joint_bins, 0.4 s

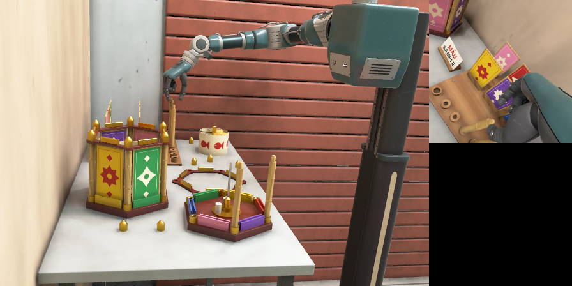R joints 54 77 -63 85 97 -46 -23, 549 -421 213, 0 0 -100, 91 41 0, 22, tips 15 21 124, 15 72 126, 7 44 74, -10 41 66, -22 39 60. Torso joints 776. Base. Camera 666 1198 514, -17 -95 -28, -99 15 7

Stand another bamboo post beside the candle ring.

123 126 127 122 130 135 122 58 128 128 128 128 128 128 128 128 128 128 128 128 128 128 128 128 128 128 128
